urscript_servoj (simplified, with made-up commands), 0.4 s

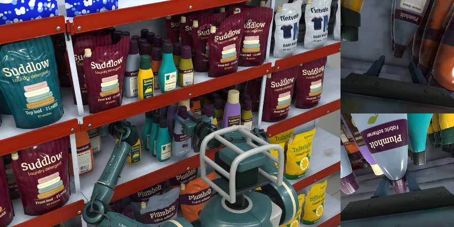R joints 101 30 -60 125 25 -103 67, 482 -101 1246, 100 -1 1, 1 100 0, 42. L joints 89 29 -53 91 14 -73 51, 665 181 1249, 100 10 0, -10 100 0, 66. Torso joints 283. Base. Camera -830 854 2121, 73 -50 -47, -56 -83 0
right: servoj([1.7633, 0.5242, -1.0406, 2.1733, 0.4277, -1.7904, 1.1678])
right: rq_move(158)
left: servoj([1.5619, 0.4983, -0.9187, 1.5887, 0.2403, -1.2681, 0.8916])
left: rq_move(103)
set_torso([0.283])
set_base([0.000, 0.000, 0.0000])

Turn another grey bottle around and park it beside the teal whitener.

right: servoj([1.7208, 0.5339, -1.0668, 2.2167, 0.3815, -1.7955, 1.1950])
right: rq_move(181)
left: servoj([1.5791, 0.4278, -0.9228, 1.3592, 0.2182, -1.1160, 0.8532])
